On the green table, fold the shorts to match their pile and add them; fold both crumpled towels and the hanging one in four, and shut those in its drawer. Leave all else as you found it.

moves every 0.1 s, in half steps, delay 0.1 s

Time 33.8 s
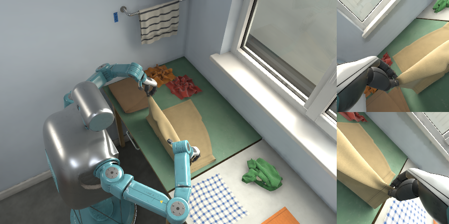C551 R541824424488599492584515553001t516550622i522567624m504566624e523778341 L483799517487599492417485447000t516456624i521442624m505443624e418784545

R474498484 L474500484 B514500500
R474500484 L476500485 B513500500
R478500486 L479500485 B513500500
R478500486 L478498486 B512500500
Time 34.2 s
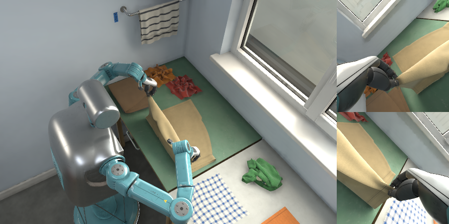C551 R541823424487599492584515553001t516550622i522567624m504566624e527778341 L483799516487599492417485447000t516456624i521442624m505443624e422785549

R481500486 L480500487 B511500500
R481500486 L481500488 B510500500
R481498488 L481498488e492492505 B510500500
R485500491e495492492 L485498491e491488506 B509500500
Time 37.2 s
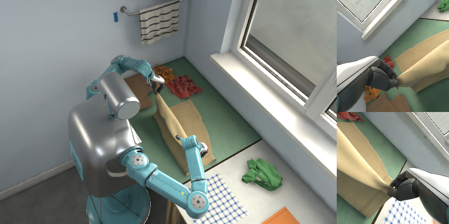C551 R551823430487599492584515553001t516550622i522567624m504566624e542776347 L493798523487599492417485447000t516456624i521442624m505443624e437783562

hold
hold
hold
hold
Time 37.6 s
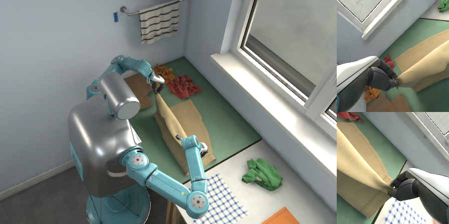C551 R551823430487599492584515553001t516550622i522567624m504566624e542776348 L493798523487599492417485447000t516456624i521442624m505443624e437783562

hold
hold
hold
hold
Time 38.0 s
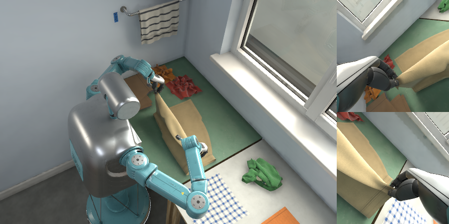C551 R551823430487599492584515553001t516550622i522567624m504566624e542776348 L493798523487599492417485447000t516456624i521442624m505443624e437783562

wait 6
R503502502499500502500 L510504506
R509506505498500503500 L520508513499500502500e497494501
R514510508497500505500 L532514520498500503500e496486502
R517512511497500505500 L539518524498500503500e496482502
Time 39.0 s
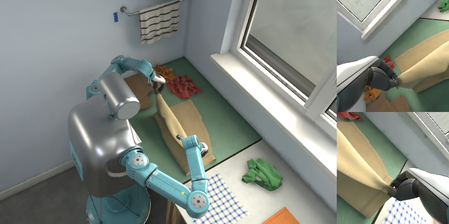C551 R552824431486599491583517553001t516550622i522567624m504566624e543777349 L496800524486599491417484447000t516456624i521442624m505443624e437781562

R521514511496500507500 L544522527498500503500e499480502
R521514511496500507500 L549524528498500503500e502478501
R521516511496500507500 L548526529498500503500e508490498
R520516513496500507500 L549528528496500502500e515504495
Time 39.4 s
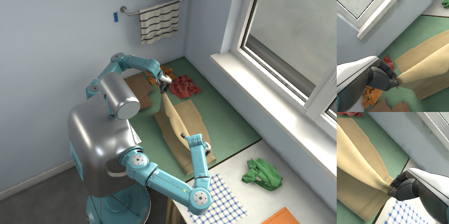C551 R556827433481597488582523552001t516550622i522567624m504566624e545778353 L506805530483598489417480447000t516456624i521442624m505443624e438778562

R520516513496500507500 L547530527496500502500
R520516513496500507500 L545530526498500503500
R521518511496500507500 L543532526498500503500
R520518510497500505500 L542534524498500503500
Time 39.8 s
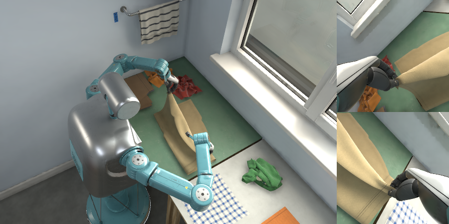C551 R560831436476596485581529551001t516550622i522567624m504566624e548779358 L515811536480597487418476448000t516456624i521442624m505443624e443780560

R520518510497500505500 L541534525498500503500
R519518512497500505500 L540534522498500503500
R518518509496500507500 L538536521498500503500
R518518509496500507500 L538538521
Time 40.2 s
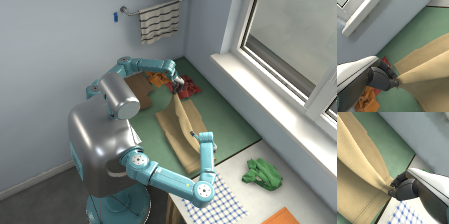C551 R564835438471594482579534550001t516550622i522567624m504566624e549781362 L524818541476596485419472449000t516456624i521442624m505443624e448783557

R518520509497500505500 L538538521499500502500
R517522511497500505500 L537540520498500503500
R518522509497500505500 L535544519498500503500
R518520509497500505500 L535546519498500503500
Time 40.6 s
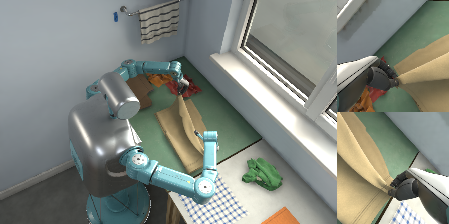C551 R568839440467592479578539549001t516550622i522567624m504566624e551782366 L532827545474595483420469449000t516456624i521442624m505443624e454786553

R518520509497500505500 L533546518
R518522509497500505500 L532548517499500502500
R516524508497500505500 L532550517498500503500
R516524508497500505500 L532550517
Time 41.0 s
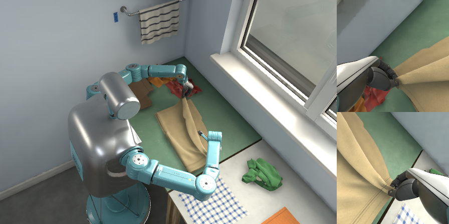C551 R571843442463590477576544548001t516550622i522567624m504566624e552784371 L538837549471594482421466450000t516456624i521442624m505443624e461789547

R516522508498500503500 L528548515499500502500
R515520507498500503500 L525546513499500502500
R511516505 L520538510
R507512504497500501500 L515528507500500500500
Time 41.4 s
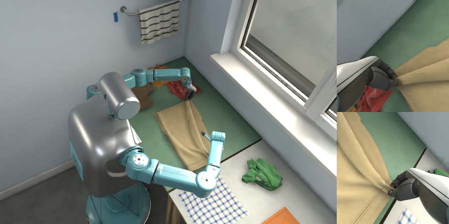C551 R574848443460588475574547548001t516550622i522566624m504566624e552786375 L544847552469593480421463451000t516456624i521442624m505444624e468791540

R503506502 L509514505
hold
hold
hold
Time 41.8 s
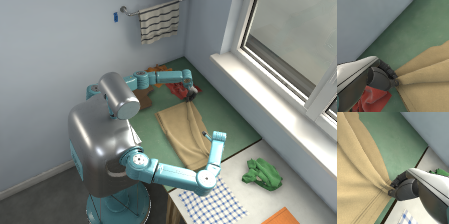C551 R575849444460588474574547547001t516550622i522566624m504566624e552786376 L545850553469593480421463451000t516456624i521442624m505443624e470791539

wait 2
Rt502516492i499488497m500496499 Lt502479489i499512495m500506497
Rt500496499i499498499m500503500 Lt501499497i499498499m499494500
Rt500476502i500510501m500512501 L500498500t500522501i500483501m499483501
Rt500470502i500514501m500514501 Lt500527501i500479501m499478501
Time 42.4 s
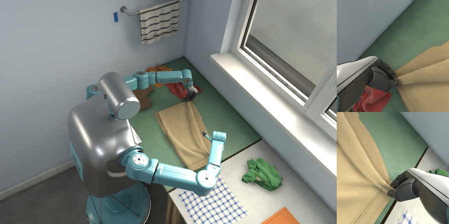C551 R575849444460588474574547547010t516544623i521568624m504569624e552786376 L545850553469593480421463450007t516460623i521438624m504437624e470791539

Rt499468502i500514501m500511501 Lt499529501i500481501m500482501
Rt499480500i500506500 Lt499516500i500491500
Rt499491500 Lt500507500i500497500
Lt500501500
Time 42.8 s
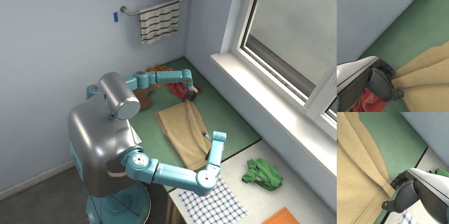C551 R575849444460588474574547547052t515514624i521580625m504580625e552786376 L545849553469593480421463450052t515487624i521420625m504420625e470791539

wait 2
R500498500
hold
R498498499 L498498499
hold
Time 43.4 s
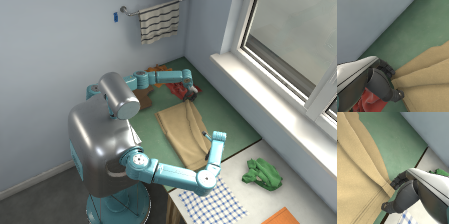C551 R575849444460588474574547547052t515513625i521580625m504580625e552786376 L545849553469593480421463450052t515487624i521420625m504420625e469791539

R500498500
R500498500 L500498500
R500498500501500503500
R498498499
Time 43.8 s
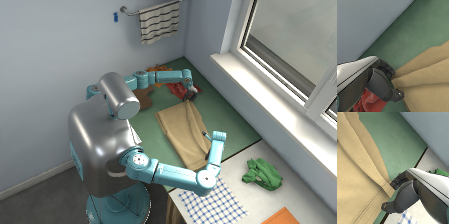C551 R575848444460588474574547547052t515513625i521580625m504580625e552786376 L545849553469593480421463450052t515487624i521420625m504420625e469791539

R498498499500500500500 L498498499
hold
L500498500
R500498500 L500498500
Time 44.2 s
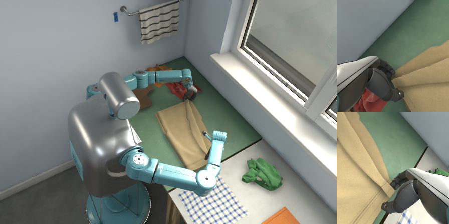C551 R575848444460588474574548547052t515513625i521580625m504580625e552786375 L545849553469593480421463450052t515487624i521420625m504420625e469791539

hold
hold
R500498500 L500498500
hold
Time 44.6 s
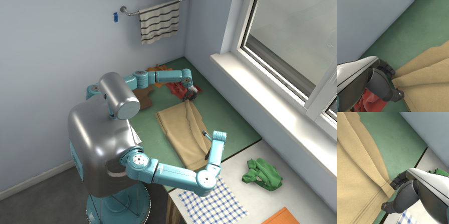C551 R575848444460588474574548547052t515513625i521580625m504580625e552786375 L545848553469593480421463450052t515487624i521420625m504420625e469791540

hold
hold
R496494502502500497500t500495500i500505500m500505500 L500494496502500497500t500506500i500495500m500495500
R491488506505500491500t500494500i500506500m500506500 L501488491504500493500i500494500m500494500
R487480513509500485500 L500482488507498488500
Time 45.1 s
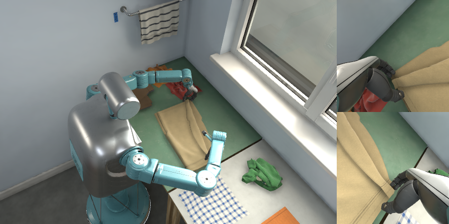C551 R574847444461589475575546548057t515511625i521583625m504583625e552785374 L545847552471594481421465450057t515489624i521417625m504417625e467791541

R484476518512500481500 L501478484509498485500
R482476522514500478500 L501478479511500483500
R481480523515500476500 L499480476512500481500t500501500
R479484527515500476500 L498484473512500481500
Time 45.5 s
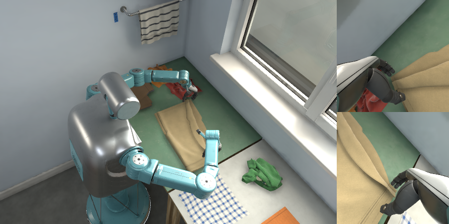C551 R571842448475595484581530551064t515508625i521586625m504586625e552784371 L546843549481598488418478448063t515492624i521414625m504414625e461793547

R476488527515500476500 L498488473512500481500
R476492527515500476500 L497492470513500480500
R476498532515500476500 L495498466513500480500
R474502538515500476500 L493502463513500480500
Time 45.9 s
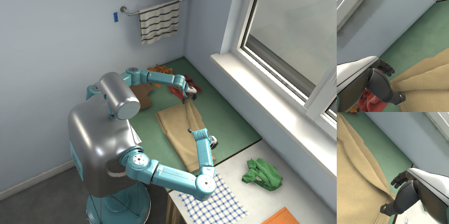C551 R567840454492600495584509553064t515508625i521586625m504586625e551786370 L546841543496600498416496446064t515493624i521414625m504414625e455796550

R474506543515500476500 L489506458513500480500e481514507
R474510545515500476500 L486510454512500481500
R476512546515500476500 L486510454513502480500
R480514544515500476500 L487514457513502480500
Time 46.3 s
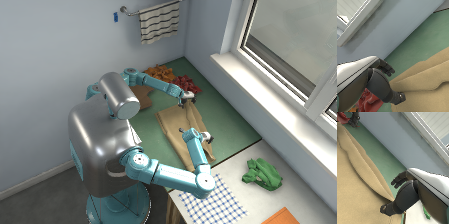C551 R562841464510599506584489553064t515508625i521586625m504586625e551791377 L544842534511599507416513447064t515493624i521414625m504414625e452800550

R479516541516498477500e501518536 L490516463513500480500
R480516532513498482500e512466545 L497516475509500482500
R486516522510498487500e522406560 L500514486507500488500
R488516516508498491500e514364591 L503512492506500490500
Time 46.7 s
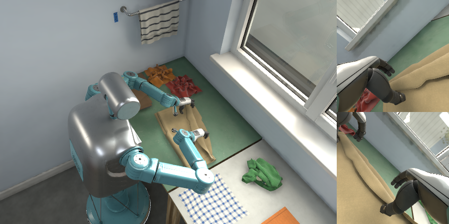C551 R558845472524596516581471552064t515507625i521586625m504586625e554785387 L543845528525596515419529449064t515493624i521414625m504414625e450805549

R497518505505502491500e495354615 L503516492506500490500
R502520501504504490500e473376627 L501520494506500490500
R508516498504504490500e461408617 L500520493505500491500
R509508496501502494500e471452569 L500512496503500495500
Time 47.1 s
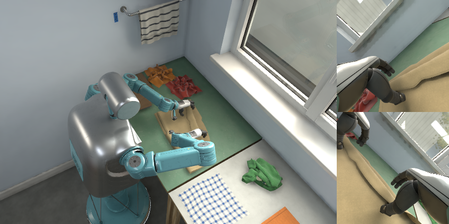C551 R558848474531593521578463550064t515507625i521586625m504586625e549760411 L544848527531593520422537450064t515493624i521414625m504414625e450809548

hold
hold
hold
hold
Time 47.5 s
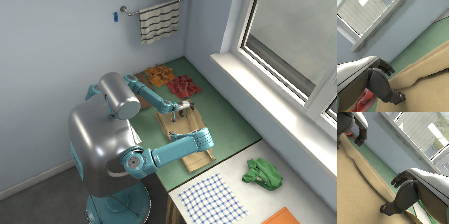C551 R559849474533592521578461549064t515508625i521586625m504586625e548757414 L544849526533592521422539451064t515493624i521414625m504414625e450809548

hold
hold
R498502499
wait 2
R508500503 L508500503
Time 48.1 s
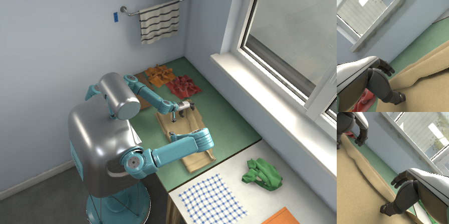C551 R559849474533592521578461549064t515508625i521586625m504586625e548758414 L544849526533592521422539451064t515493624i521414625m504414625e450809548

R516500505 L515500507
R524500508500502500500 L523500509
R530500509t500499500 L527500510
R535500512 L533500511e518490490
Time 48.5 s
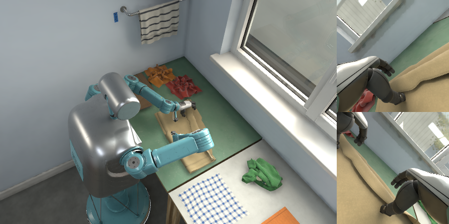C551 R563849475533592520578461549064t515507625i521586625m504586625e548758413 L548849528532592521422538450064t515493624i521414625m504414625e452809546

R538502511 L535500512e518488490
R539502513e504506490 L535500515e519490488
R539502513e504510493 L534502514
R539500513e502504497 L535500515
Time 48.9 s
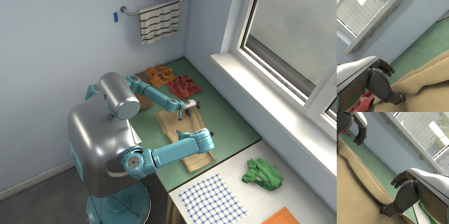C551 R571849478533592520578461549066t515506625i521586625m504586625e549758412 L556849531532592521422538450064t515493624i521414625m504414625e456807544

R538500511t500502499e502504497 L537498513
R539500513e502504497 L538498514
R539500513e503508495 L537500513
R539500513500498500500t500501500e502510501 L535500515
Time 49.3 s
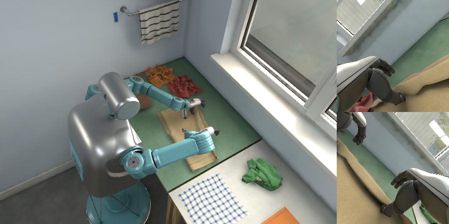C551 R579849481533592520578462549064t515507624i521586625m504586625e549760411 L563849534532592521422538451065t515493624i521414625m504414625e461805541

R538500511e503512499 L537498516
R539500513501498498500t500500501e505518496 L540498515
R543500515e507524488 L542500516
R541498514e508526486 L540498515
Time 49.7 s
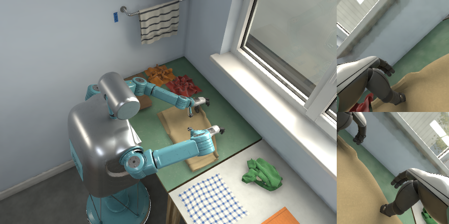C551 R588849484533592521578461550064t515507624i521586625m504586625e550763410 L572849537532592521422538450065t515493624i521414625m504414625e467803536

R539496513e507526488 L538496514
R533494511e505520491 L532496513
R527490510e503512492 L527490510
R520484505e504508486 L519482507
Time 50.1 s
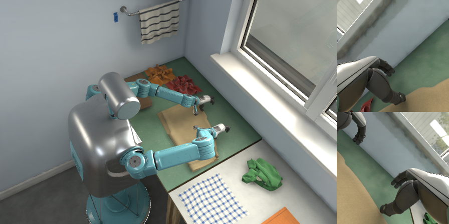C551 R595848486533592521578461550064t515507625i521586625m504586625e551767408 L579848540532592521422538450064t515493624i521414625m504414625e472801530

R516474505e504502482 L515474507501500498500
R511472505e504498486 L510474504
R505476503e502496489 L506476501
R502486501 L502486501
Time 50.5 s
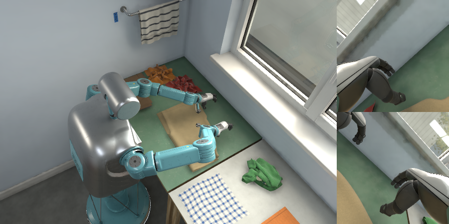C551 R598843487533592521578461550064t515507625i521586625m504586625e552767405 L581843541533592521422539451064t515493624i521414625m504414625e474798530

hold
hold
hold
hold
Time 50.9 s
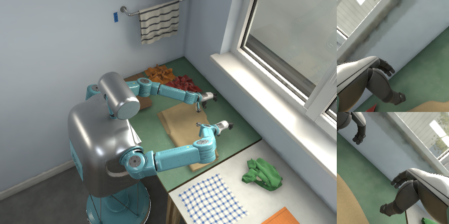C551 R598842487533592521578461550064t515507625i521586625m504586625e552767405 L581842541533592521422539451064t515493624i521414625m504414625e474798530

R500500500
hold
R501500503
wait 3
R500492496499498502500 L491494492498504503500t500498500i500501500
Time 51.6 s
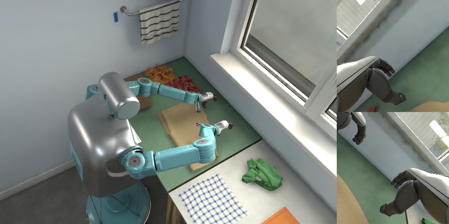C551 R598842487533592521577461550064t515507625i521586625m504586625e552767405 L581842541533592521422539451064t515493624i521414625m504414625e474798530

R498484492498496503500t500506500i500496500m500498500e504492479 L477486484497508505500t500493500i500504500m500502500
R498476487497494505500t500501500i500498500e506492468 L465476473496512507500t500497500i500502500
R498472485496494507500t500503500i500497500e504490463 L457472467494516510500t500495500i500503500m500502500
R497468482496492507500t500511499i500492500m500495500e503484462 L451470461494520513500t500501500i500501500m500502500
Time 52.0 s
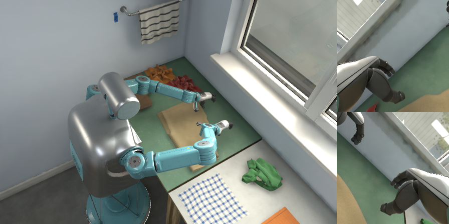C551 R597839485530593520577464553059t515510625i521584625m504585625e553765400 L576839537531594517418535455058t515489624i521416625m504415625e469797538

R497470479496492507500t500502500i500498500m500499500e503488462 L445472456494522513500
R495474478496492507500t500498500i500501500e502488463 L444480454495524511500t500501500
R495476478496492507500m500501500e502494463 L445486452495524511500
R497478479496492507500e500496465 L446492450497526512500
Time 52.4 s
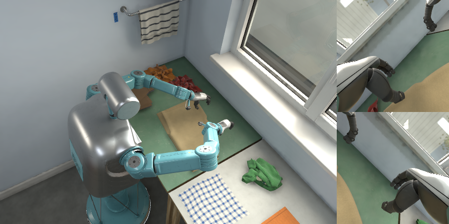C551 R596833481524595519575469558055t515513625i521582625m504583625e553762392 L564834527525596509409527468057t515489624i521417625m504417625e462794546

R498482477494492506500e500498469 L449494450497526512500
R496482476495494504500e499500467 L450496448497526512500
R494484475497494505500 L449498445497526512500
R494486475497494505500 L450496443498528511500
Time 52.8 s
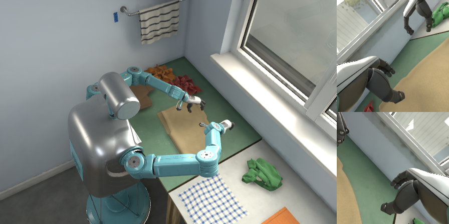C551 R595829476520597517573474563057t515511625i521582625m504583625e553762385 L553833516519598503403519485057t515489624i521417625m504417625e457792549

R494488475497494505500 L452498444499528509500
R496490476495494504500 L455498447499526509500
R497492479495496504500e498496477 L458500450499524509500e496490507
R497496482498498503500e498506480 L466500460499520506500e497488505
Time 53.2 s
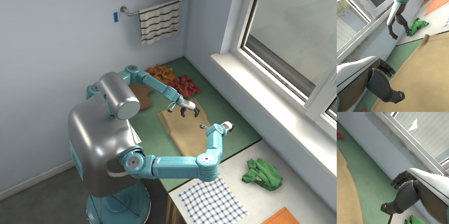C551 R594826471516598515571478567057t515511625i521582625m504583625e552759380 L543832504513599500401513504057t515489624i521417625m504417625e455791551

R498498485499498502500e499506483 L477500469500514504500
Re499504490 L489498484501508503500
L497500493
hold
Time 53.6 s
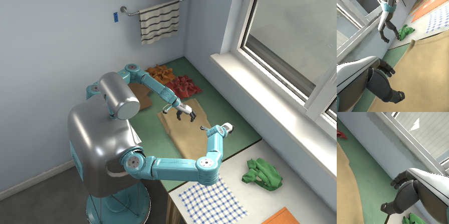C551 R594826468515598514571480568057t515511625i521582625m504583625e552760377 L539832499510599499401510513057t515489624i521417625m504417625e455790551

L500500500
R500500500
B500497505
B499487518
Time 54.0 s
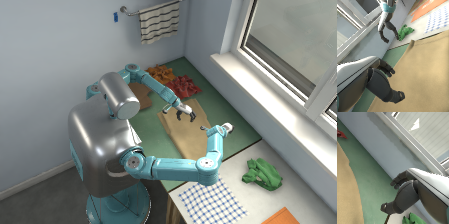C551 R594826469515598514570480568057t515511625i521582625m504583625e553760378 L539832499510599499401510513057t515489624i521417625m504417625e455790551

B499478532
B500475536
B500481526
hold
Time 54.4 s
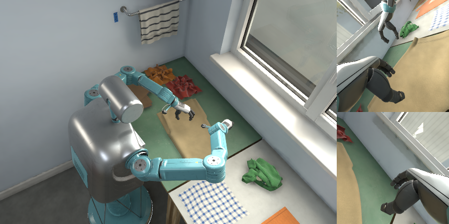C551 R594826476513598515564480574057t515511625i521582625m504583625e562760382 L537832501510600500401510504057t515489624i521417625m504417625e448790545

hold
hold
hold
hold
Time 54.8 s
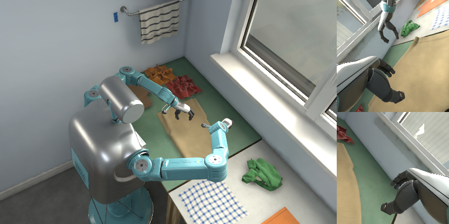C551 R594826476513598515564480574057t515511625i521582625m504583625e562760382 L537832501510600500401510504057t515489624i521417625m504417625e448790545

hold
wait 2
R498502503502502504500
R490506507506504509500
R483508512508506516500
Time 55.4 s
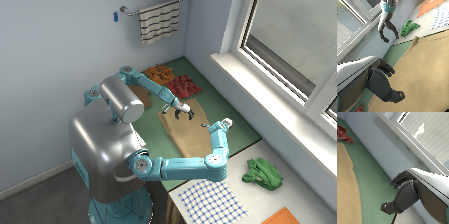C551 R594826476512598516565480573057t515511625i521582625m504583625e562761382 L537832501510600500401510504057t515489624i521417625m504417625e448790545

R475512519511510526500
R468516526516516535500
R460518530520520543500
R455516533522522550500
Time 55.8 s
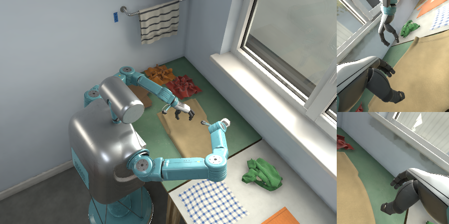C551 R587829481493596525575488566057t515511625i521582625m504583625e562764384 L537832501510600500401510504057t515489624i521417625m504417625e448790545

R450512540524526558500
R444510543526532568500e503538512
R442506549527536576500e503548512
R444502550526540585500e502552511
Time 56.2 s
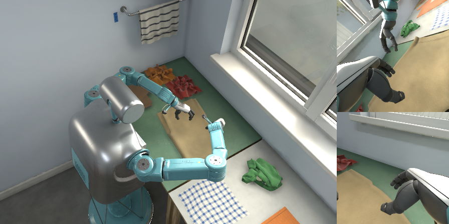C551 R574831490460579546586516549057t515511625i521582625m504583625e563772386 L537832501510599500401510504057t515489624i521417625m504417625e448790545

R448494551527544593500e499554512
R456486552526548601500e497556510
R466484547526552608500e494562508
R479482544523554615500
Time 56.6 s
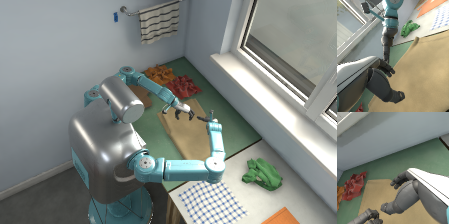C551 R563827502440530574569566529057t515511625i521582625m504583625e562784389 L536832501510600500401510504057t515489624i521417625m504417625e448790545

R495476539523554621500
R505470534525552622500
R515458529529550620500
R527442523535546609500e484552498
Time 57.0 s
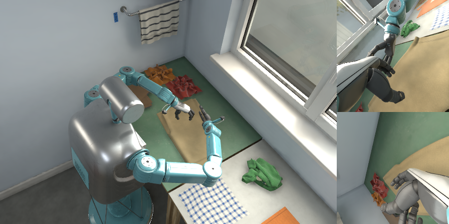C551 R563819511474474593503596528057t515511625i521583625m504583625e560797390 L537832501510600500401510504057t515489624i521417625m504417625e448790545

R536432515540546599500e485544496
R546432502539546590500
R551446489532546587500
R554468478525546587500e485532493
